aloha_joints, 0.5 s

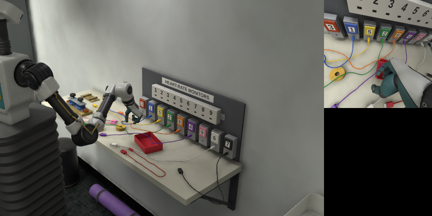R joints 11 29 111 23 -99 61, 448 -352 982, -4 39 -92, 65 -69 -32, 18, tips 15 24 124, 15 70 125, 7 44 74, -10 40 66, -21 39 59. Torso joints 445. Base. Camera -950 -1375 1829, 79 47 -41, 51 -86 1
[0.193, 0.500, 1.940, 0.393, -1.733, 1.066, 0.18, 0.015, 0.024, 0.124, 0.015, 0.070, 0.125, 0.007, 0.044, 0.074, -0.010, 0.040, 0.066, -0.021, 0.039, 0.059, 0.445, 0.000, 0.000, 0.000]

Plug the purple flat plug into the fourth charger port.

[0.228, 0.463, 1.927, 0.539, -1.666, 0.763, 0.18, 0.015, 0.024, 0.124, 0.015, 0.070, 0.125, 0.006, 0.044, 0.074, -0.010, 0.040, 0.065, -0.022, 0.039, 0.059, 0.445, 0.000, 0.000, 0.000]
